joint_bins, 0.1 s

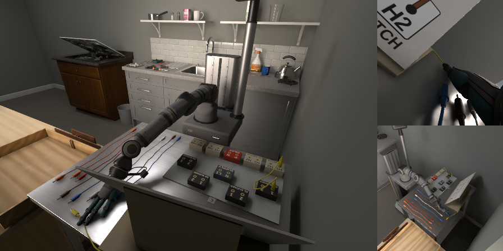R joints -5 77 -33 40 75 21 -49, 769 -48 64, 29 0 -96, 96 1 29, 26, tips 46 87 63, 23 120 81, 4 130 84. Torso joints 549. Base. Camera 1003 372 621, -78 -40 -49, -47 88 1

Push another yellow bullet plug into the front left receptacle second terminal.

133 114 146 150 146 118 92 74 128 128 128 128 128 128 128 128 128 128 128 128 128
